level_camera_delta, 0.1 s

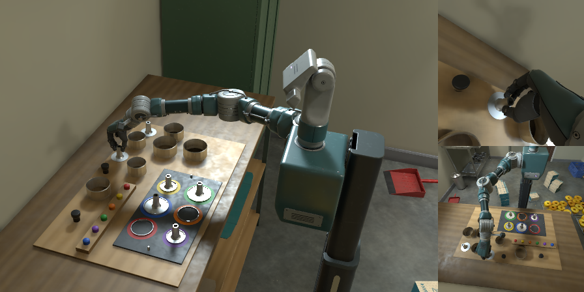R -338 1081 1499, 1 100 0, -89 1 45, 14, tips 15 30 125, 24 59 126, 6 59 126, -10 40 66, -22 39 59. Base. Camera 1135, 2 58 82, 100 -4 0

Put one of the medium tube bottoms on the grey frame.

R500499501500500500486t501514496i499496498m500494497r500500497l501500497 B500500500
